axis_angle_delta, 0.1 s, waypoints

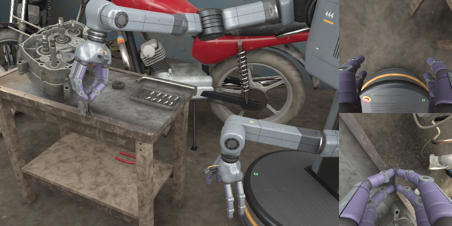R 885 -233 752, 30 13 -94, 91 27 33, 0, tips 23 -9 176, 22 10 176, -22 8 176, -22 -11 176. L 452 5 375, 0 0 -100, 0 -100 0, 151, tips 22 88 176, 22 -88 176, -22 -88 176, -22 88 176. Camera 943 741 1248, -29 -80 -52, -94 33 2

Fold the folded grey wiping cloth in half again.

right position: 1.3 0.7 -0.1; rotation: -0.03 -0.30 0.95 8.9; gripper: 0.0; thumb: -0.1 2.4 -1.3; index: 0.0 -3.3 -1.8; middle: 0.0 -3.5 -2.1; ring: 0.0 3.4 -1.9
left position: 0.0 0.1 -0.1
